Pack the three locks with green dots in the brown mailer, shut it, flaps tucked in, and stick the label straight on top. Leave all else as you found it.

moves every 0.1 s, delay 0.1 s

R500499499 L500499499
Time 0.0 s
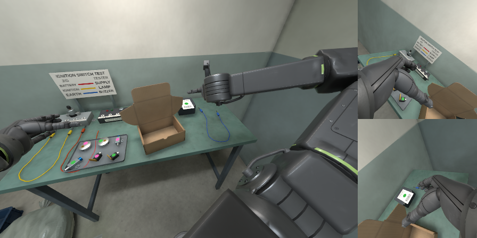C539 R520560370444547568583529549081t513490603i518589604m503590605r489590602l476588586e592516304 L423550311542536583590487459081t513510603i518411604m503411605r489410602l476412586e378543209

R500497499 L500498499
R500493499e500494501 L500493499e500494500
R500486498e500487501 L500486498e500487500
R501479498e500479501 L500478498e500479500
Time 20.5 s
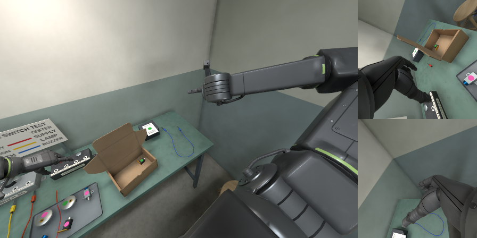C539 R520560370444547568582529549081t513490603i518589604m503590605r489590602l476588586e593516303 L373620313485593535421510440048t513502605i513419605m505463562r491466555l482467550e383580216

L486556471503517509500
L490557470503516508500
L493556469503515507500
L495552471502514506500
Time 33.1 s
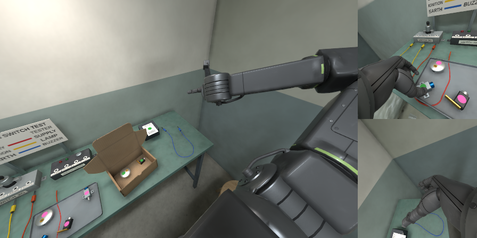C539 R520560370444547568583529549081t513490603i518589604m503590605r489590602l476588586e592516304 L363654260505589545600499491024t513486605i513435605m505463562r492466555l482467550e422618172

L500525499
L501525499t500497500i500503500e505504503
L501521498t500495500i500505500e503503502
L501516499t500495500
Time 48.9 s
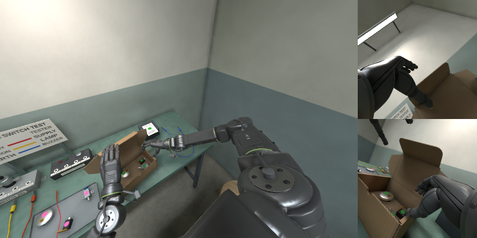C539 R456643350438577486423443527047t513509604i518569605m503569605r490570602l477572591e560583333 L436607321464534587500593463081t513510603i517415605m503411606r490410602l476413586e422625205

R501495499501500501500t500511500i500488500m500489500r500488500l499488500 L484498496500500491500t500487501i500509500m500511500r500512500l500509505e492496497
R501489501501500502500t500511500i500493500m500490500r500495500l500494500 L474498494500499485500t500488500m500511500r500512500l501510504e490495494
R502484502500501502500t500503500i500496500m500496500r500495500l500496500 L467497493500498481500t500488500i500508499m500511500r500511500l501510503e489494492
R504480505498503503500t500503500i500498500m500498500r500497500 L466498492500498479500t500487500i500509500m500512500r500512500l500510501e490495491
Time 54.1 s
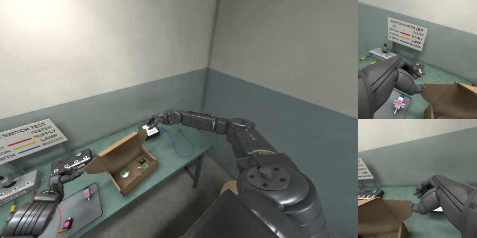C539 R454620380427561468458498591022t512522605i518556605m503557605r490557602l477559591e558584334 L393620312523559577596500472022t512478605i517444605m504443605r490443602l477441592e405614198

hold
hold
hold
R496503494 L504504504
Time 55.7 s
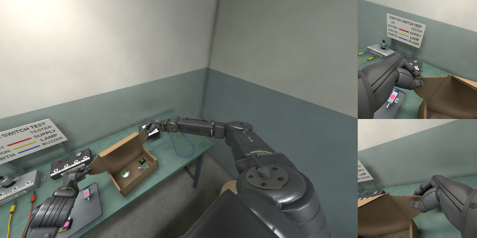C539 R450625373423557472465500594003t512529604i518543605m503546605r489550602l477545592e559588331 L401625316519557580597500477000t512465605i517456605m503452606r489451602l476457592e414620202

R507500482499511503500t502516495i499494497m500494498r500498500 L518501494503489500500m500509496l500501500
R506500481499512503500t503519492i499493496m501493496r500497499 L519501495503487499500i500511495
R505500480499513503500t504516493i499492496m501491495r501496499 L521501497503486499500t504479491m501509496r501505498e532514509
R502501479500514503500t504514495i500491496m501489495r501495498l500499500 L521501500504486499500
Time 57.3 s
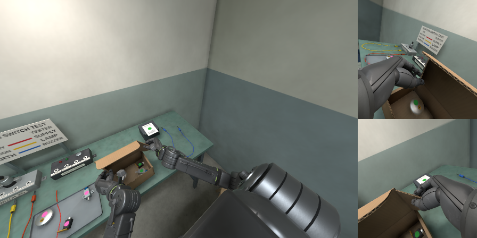C539 R455630352410542514515499599000t513533603i518543604m503546606r490549602l476538591e560622296 L422631315474543587596500528005t514466605i519444608m503453605r490455602l476458592e449631211

R508527489500499505500 L512522492506502501500e499502483
R507529490500499505500t500517493i498492497m500491496r500499500 L510524493505502501500t501480490i497519493r500501500
R506527492500499505500 L507523493505501501500t503490495i498509497l501499500
R506525495500499504500t497519491i499493497e501505482 L504519492504502501500t503489495
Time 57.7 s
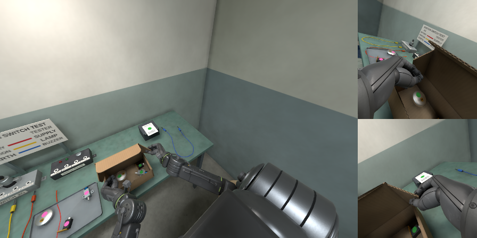C539 R457637349408536514514499599000t517532604i517543604m502546606r490547601l477540591e562625287 L426639312475536590596500526000t511457602i518454605m503455605r490456602l477457592e449631206

R506521497499499503500 L501515493504502501500t503488494i499511496r500501500
R504515498 L500510495t503486493m500504498
R502510499499499500500 Li499512495
Rt498516493i499491496r500499500 Lt503489495i499510496
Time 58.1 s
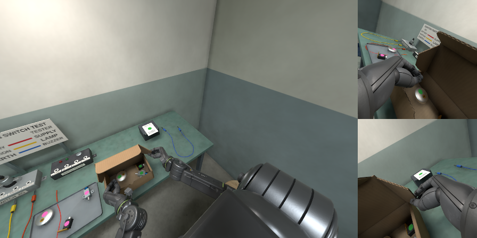C539 R459641348406533513513499599000t516533603i518544605m502546606r490547601l477540591e562625284 L426642311477533591597500525000t511457602i518454606m503455604r490457602l482457591e449632203

Lt502498499i500504498m500501500
Lt501503500i500502499m500500501r500499500
L500500499i500502499m500499500l496499501
L501494496500500500500t500507501i500498500m500496500r499495501l497498501
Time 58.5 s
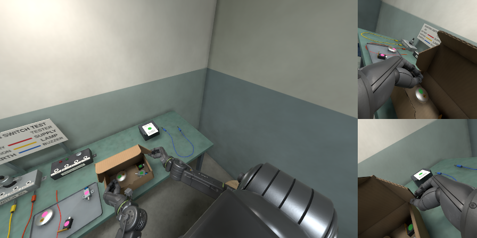C539 R459642348406533513513499599000t516533604i517544605m502545606r490546601l477540591e562625284 L427642311477533591597500525000t512460602i519454605m503455605r490456602l482457591e449632203

Rt497516493i500490496m502492496r500499500 L501486491499501501500t500507501i500499500m500498500r500497501
L498475482498505504500t500514502i501493501m500493501r500492500l496490500
L493468473496509508500t501517501i500488501m501489501r500489500l497484500
L489470470495513511500t501519500i499484500m501486500r500486500l496481500e466492463
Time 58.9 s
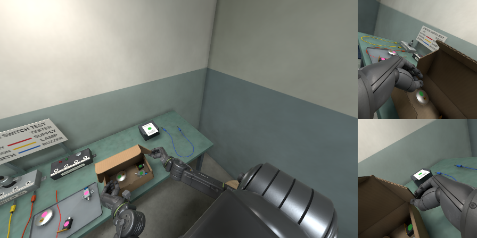C539 R459642348406533513513499599000t515533603i518544605m503545606r490546601l477540591e562625283 L426635305480535592598505520013t512473604i519447606m503447606r490447602l478447592e446631197

L486477472494515512500t500518500i499483500m501486500r500484500l499485500e460488463
L485487478493515513500t500512500i499489499m500488499r500487500l501490499e458485468
L485496484492515513500l501494499
L484503491492515513500m500496500l500496500
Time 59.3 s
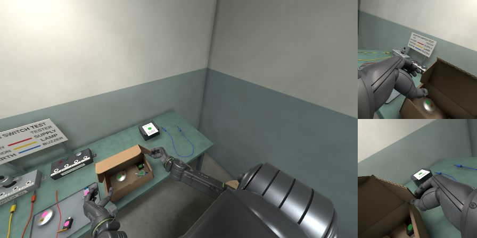C539 R459642348407533513513499599000t515533603i518544605m503545606r490546601l477540591e562625284 L422630297491541591598520501046t512490604i518431605m503432605r490431602l477431592e432627185

L484508495492515513500i500499500
L484511499492515513500
L484513502492515513500
L484513505492515513500
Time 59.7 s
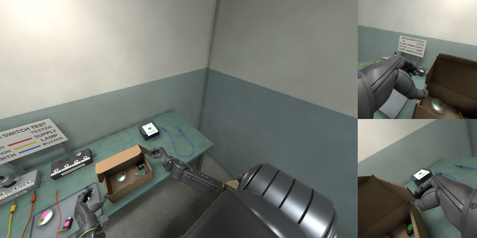C539 R459642348407533513513499599000t515533603i518544605m503545606r490546601l477540591e563625284 L416634296500549587592535480048t512491604i518430605m504430605r489430602l477428592e420621181

L484511506492515513500
L484509507492514513500
L486507508492514514500
L488504509493514514500e474483507
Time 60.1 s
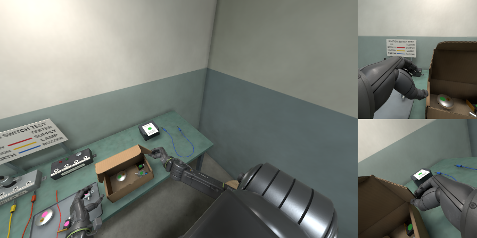C539 R459642348407533513513499599000t515533603i518544605m503545606r490546601l477540591e563625284 L411638299507558581580546461048t512491604i518430605m504430605r489430602l477429592e411615181

L490503509493514515500
L492502510494514515500
L495502510494513515500
L498502509495511513500
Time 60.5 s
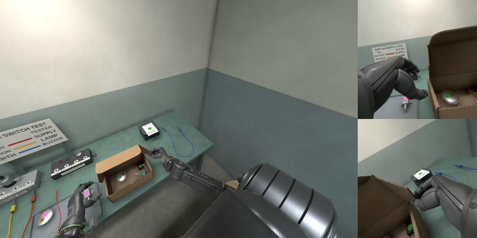C539 R460642348407533513513499599000t515533603i518544605m503545606r490546601l477540591e563625284 L408639302508565575563555445048t512491604i518430605m504430605r489430602l477429592e404610184

L501501507496509510500
L501501504498506506500
hold
hold
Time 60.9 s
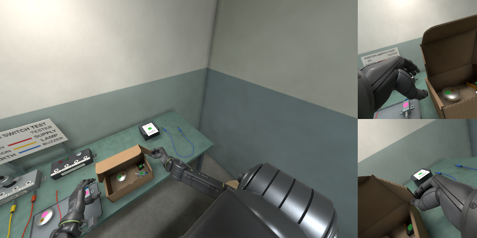C539 R460642348407533513513499599000t515533603i518544605m503545606r490546601l477540591e563625283 L408640304508569572552559438048t512491604i518430605m504430605r489430602l477429592e401608186

hold
Rt497515493m500493496r500499500 L505501504
Rt497514494m500493497 L509503508
Ri499491496 L511505510
Rt498513495 L511506509
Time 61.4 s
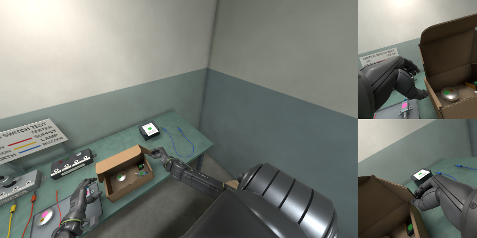C539 R460642348407533513513499599000t514533603i518544605m503545606r490545601l477540591e563625284 L410641306509569572552559438048t512491604i518430605m504430605r489430602l477429592e402610189

Rm501494497 L508507506
R499503498t498513495 L505507503
R498501497500502497500
R497498495502504495500
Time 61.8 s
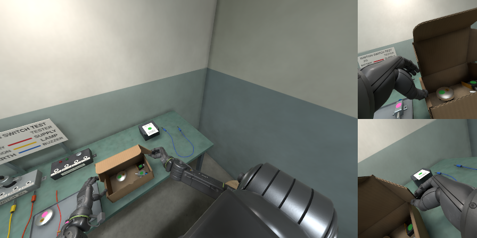C539 R459642348407533513514499599000t513533604i517544605m503545606r490545601l477540591e562625283 L412643308508569572552559438047t513490604i517430605m504430605r489430602l477429592e404612190

R494497492503507491500t499512495i500492496 L501502500i500501500
R492497488505509489500
R489497486505511488500m500495498 Lt499503501
R488498485505511488500 Li501502500
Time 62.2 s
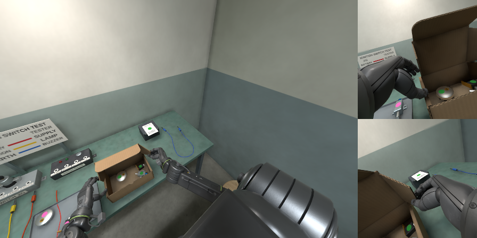C539 R458641346412542523522493597000t513533603i518544605m503544606r490545601l477540591e557628278 L412643308509569572552559438046t513489604i517429605m504430605r489430602l477429592e404612190

R486498485505511488500e471509483
R486499486505510488500t499512495m501498499e473506490 Lt498505500
R486499488504508490500e477504497
R488500490503506492500t498511495m500497498e482502501 Lt498506500
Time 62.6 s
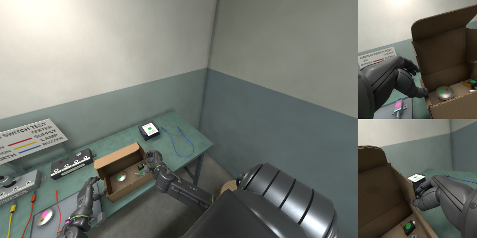C539 R455641342423552538534483592000t515533604i518546605m504541605r490545601l477540591e548631274 L412643308509569572552558438045t514488605i518430605m504430605r489430602l477429592e404612190

R492503491502503495500e491501504 Lt498506500
R496507493e498500506 Lt498507500
R499509494e502499505 Lt498508500
R500509495e503499502
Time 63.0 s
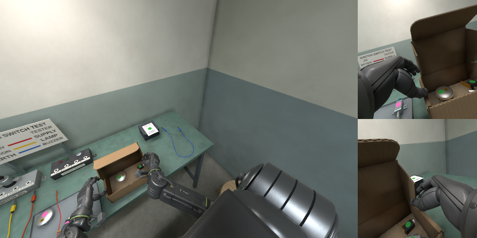C539 R453641341428554543538479590000t516532604i518547605m503538603r490545601l477540591e546631275 L412643308509569572552558438045t513488605i518432605m504430605r489430602l477429592e404612190

R501509496e503499501 Lt498509500
R501508497 Li500499500
Lt498510499
Li500498500
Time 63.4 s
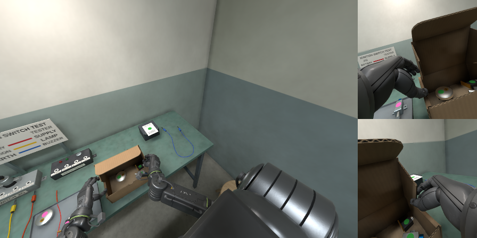C539 R454644340428554543538479590000t516533603i519547605m503538603r490545601l477540591e547631275 L412643308509569572552558438045t513489605i518432605m504430605r489430602l477429592e404612190

hold
Lt497511500
Lt497511500
Rt497508497i499491497
R499501499t499503499i499497499
R500500499t500499500i500501500m500501500r500501500 Lt497512499i500498500
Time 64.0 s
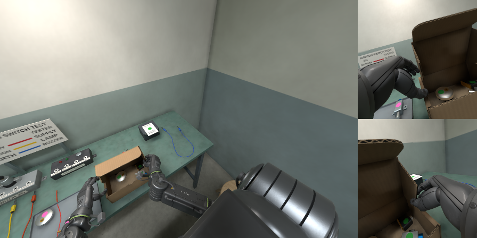C539 R454644340428554543538479590000t516532604i519547605m503538603r490545601l477540591e548630275 L412643308509569572552559438046t513489604i517431605m504430605r489430602l477429592e404612190

Rt500499500i500501500m500502500r500502500l500502500
R500499498t500498500i500501500m500503500r500503500l500503500
R501493497498499503500t500497500i500501499m500503500r500503500l500503500 Lt498507500
R503486497495498507500t499493500i500506500m499510501r500507500l499508500 Lt500496500i500504500m500502500
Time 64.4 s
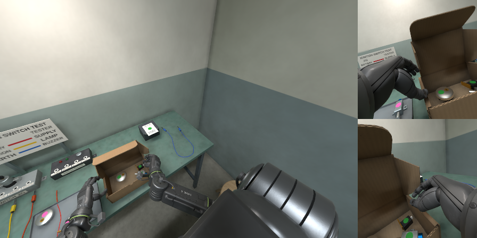C539 R454643339427554542537480591002t516530603i518549605m503541603r490547601l477543591e548630275 L412643308509569572552559438048t513490604i517429605m504430605r489430602l477429592e404612190

R504480497493497511500t498492501i500507500m500514502r500509501l500515500 Lt500488499i500508500m500504499
R504478496492496512500t498494501m500512502 L502502500t500487498i500509499m500504499
R504478496492497512500t498497501i499503500 Lt500494500i500505500m500501500
R504480496493497511500m500503500r500502500l500503500 Lt499511501i501495500m500497501
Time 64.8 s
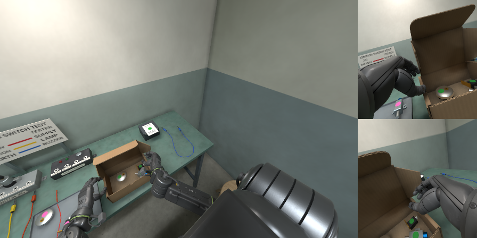C539 R455636338419548534535493593020t514523604i518556605m503555605r490556602l477557591e552630275 L412644308509569572552558438030t513478603i517437605m504434605r489430602l477429592e405613190

R503486497495498508500m500502500l500502500 Li501492500
Li501492500
Lt500507500m500499500
Lt499507500
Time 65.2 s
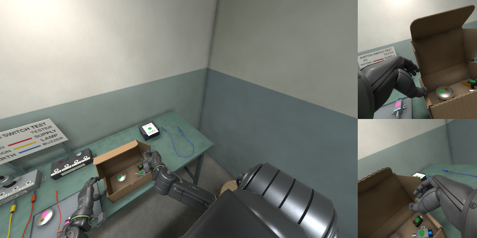C539 R455632337415543531534500594022t513522605i518557605m503557605r490557602l477559591e553629275 L412644308509569572552559438044t513486604i518428605m504431605r489430602l477429592e405613190

Lt499508500
Lt499509500
Lt498510500i500500501
R501500500 Lt498510500i500501500
R502500500e502499504 Lt498510500
Lt497511500i500502500
Lt497511500
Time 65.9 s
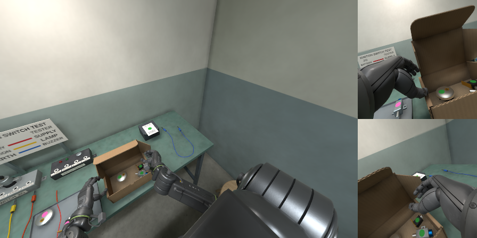C539 R456633337415543531534500594022t513522605i518557605m503557605r490557602l477559591e554629276 L412643308509569572552559438046t514488604i518429605m504431605r489430602l477429592e405612190

R501500500 Lt497511500i500502500
Lt496512500
hold
R507493503500498499500 Li500501500
R519480509500493498500 Lt495513499
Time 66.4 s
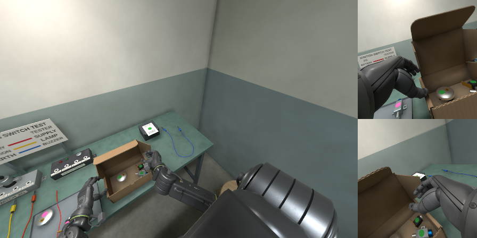C539 R456633338415543531534500594022t513522605i518557605m503557605r490557602l477559591e555629277 L412643308509569572552559438046t514489605i518430605m504431605r489430602l477429592e405612190

R527472517500487496500
R527472524499482494500e547466559
R517481527499482492500 Lt494514499
R503492527498484493500
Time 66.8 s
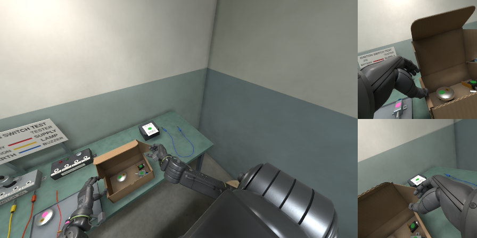C539 R463624343414548517519499598022t513522605i518557605m503557605r490557602l477559591e568620294 L412643308509569572552559438046t514489605i517430605m504431605r489430602l477429592e404612190

R490502521499489495500t500506500i500495500m500496501r500495500l500495500 Lt494515498
R482509514499494497500 Li501500500
R482510507t500506500i500495500m500495500r500495500l500495500
R488507503t500505500i500495500m500494500r500495500l500495500
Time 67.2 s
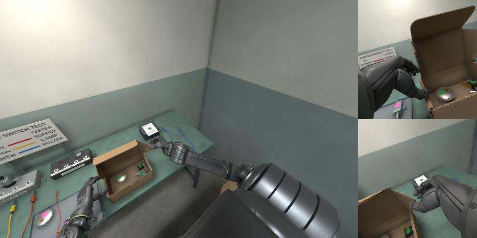C539 R460626350416553505506500600013t513527605i518552605m503553606r490553602l476555592e566616302 L412643308509569572552558438047t513490604i518431605m504431605r489430602l477429592e404612190

Rt499505500i500495500m500494500r500495500l500495500
Rt499505500i500494500m500494500r500495500l501495500
R500500496500502500500t500506500i500494500m500494500r500495500l501495500
R498501490500506501500i500495500r500494500l500495500 Lt494513498
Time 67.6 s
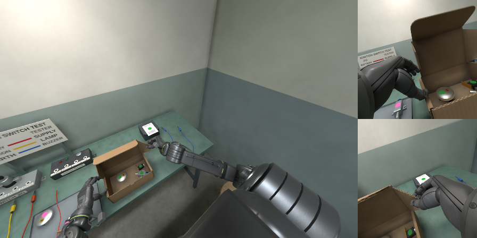C539 R458627351416554505506500600002t512532605i518546606m503547606r490547602l477549592e565617302 L412643308509569572553559438047t513490604i518431605m504431605r489430602l477429592e404612190

R496501485501510502500t501508497i500497498m501498498r500494500l500494500 Li500499500
R493502481501512503500t502516493i499494496m501497497r500498499l500496500 Lt494512498
R491502480501513503500t502520490i499491495m501496497r500497499e477521468 Lt494511499
R490502481500514504500t501518492e474519468
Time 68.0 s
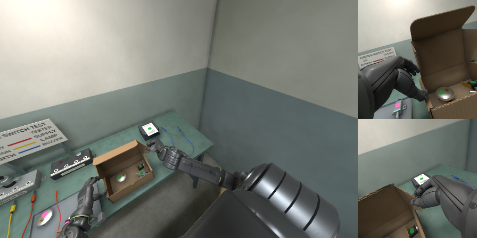C539 R457627346416552515518499598000t513534605i517546605m504546605r489543603l477542592e558624292 L412643308509569572552559438048t513491603i518431605m504431605r489430602l477429592e404612190

R489502482501514504500i500488496m500494498l500499500 Lt495509499
R488503483501513504500 Lt496507498
R489503485501510503500i499487495m500494497r501497499
R493501490500506502500i498488495
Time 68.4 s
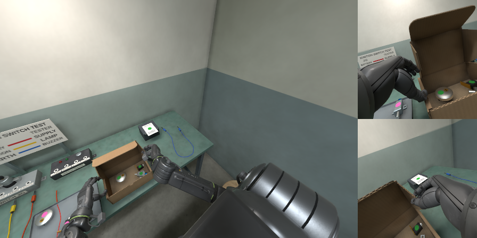C539 R453628341418548530534499594000t514535604i519548606m503546606r489543603l477541592e549629282 L412643308509569572552558438048t510491602i517431605m504431605r489430602l477429592e404612190

Lt499508500
Lt500508500
Lt501508501
Lt502508501i501499500
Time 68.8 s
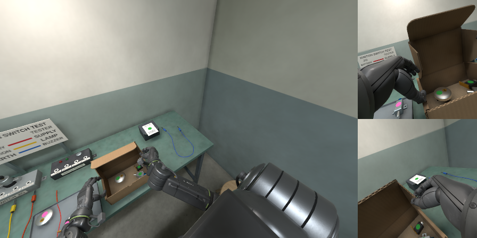C539 R452628340419547534538499592000t514535604i517548606m503546605r489542603l477541592e548630280 L412643308509569572552558438048t509491601i517431605m504431605r489430602l477429592e404612190

R499500498500502500500t499516494i500489496
R498500497499509499500t499515494m500494498 Lt503508500
R498502495499514499500t499514494m500495498 Li500499500
R497503492500517499500i499490496e473504480 Lt503507500
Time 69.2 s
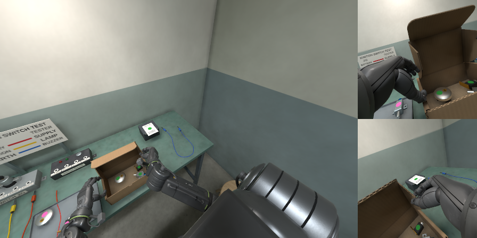C539 R452629340421548539544499590000t513535604i518547606m503546605r489542603l477541592e543631276 L412643308509569572552558438048t512491602i518430605m504431605r489430602l477429592e404612190

R499505490502514500500e481503482 Lt502507501
R502508489503508500500t499513495
R505512489503503500500 Lt501506500
R507515490504500499500t498513495
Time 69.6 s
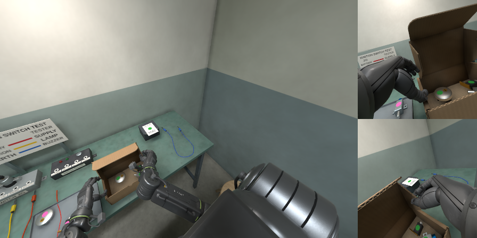C539 R453630338428547551557497582000t513534604i518547606m503545605r490542603l477541592e540632271 L412643308509569572552558438048t513491602i518431605m504431605r489430602l477429592e405612190

R506513491504500499500m501497499
R503509494 Lt499500501
hold
Lt498496501i501498501
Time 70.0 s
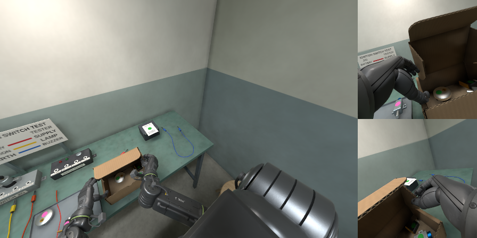C539 R454634335429545554557493582000t513534604i518547605m504545606r490540602l477541592e542632269 L412644308509569572552558438052t514496603i517431605m504431605r489430602l477429592e405613190

Lt499495501
Lt499497501
Li501498500
R501502499 L501499500500499500500
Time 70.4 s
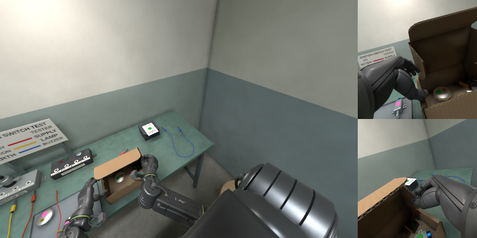C539 R454634335429545554557493582000t513534604i518547605m504545606r490540602l477541592e542631269 L412644308509569572552558438048t513491604i517430606m504431605r489430602l477429592e405613190

R503507496501500499500 L501499499500493500500i501498499e503502503
R504513493503501499500 L501499498500487500500
R505517491504501499500 L501499497500483501500
R505519492504500499500 L500500497500483501500i501499500
